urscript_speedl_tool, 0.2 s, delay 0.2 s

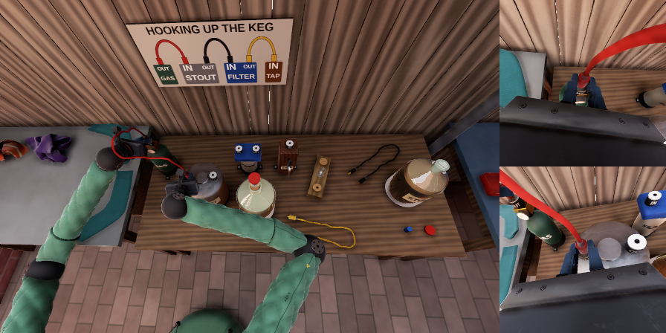R -299 851 384, -9 62 78, 99 0 11, 18. L -501 832 558, 19 59 78, 97 -1 -23, 18. Base. Camera 1125, -5 89 44, 100 5 0

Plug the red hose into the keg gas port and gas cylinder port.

speedl(in_tool([-0.020, 0.002, 0.017, 0.00, 0.00, 0.00]), a=5) # right
rq_move(255) # right
speedl(in_tool([-0.021, -0.001, 0.017, -0.01, 0.01, -0.01]), a=5) # left
rq_move(255) # left
set_base([0.000, 0.000, 0.00])
